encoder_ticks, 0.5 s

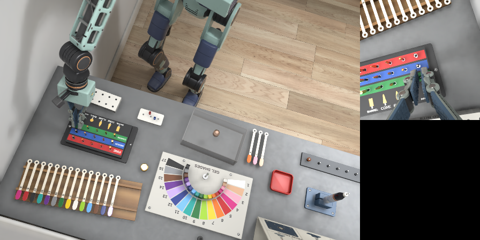R joints 11 55 6 79 6 27 -30, 706 -47 64, 33 9 -94, 28 -96 1, 7. Torso joints 396. Base. Camera 942 356 1161, -37 -10 -92, -53 84 11
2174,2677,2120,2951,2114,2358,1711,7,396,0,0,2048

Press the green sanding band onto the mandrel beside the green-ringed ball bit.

2174,2672,2120,2951,2114,2365,1712,0,396,0,0,2048
